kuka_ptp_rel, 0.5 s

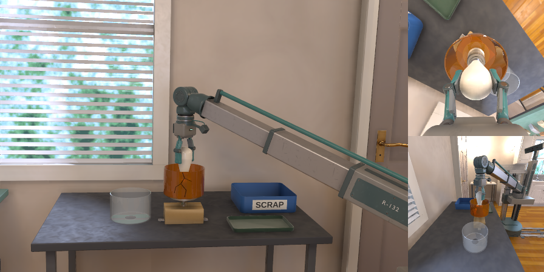R joints 44 108 247 249 0 -108 3, 701 -633 232, 0 -1 -100, 73 68 -1, 54. Torso joints 447. Base. Camera 873 1011 561, -14 -98 -15, -99 14 3

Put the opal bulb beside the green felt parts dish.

PTP_REL {A1 0.07, A2 0.03, A3 0.2, A4 0.1, A5 0.39, A6 -0.04, A7 -64.20}
GRIP(46.6)
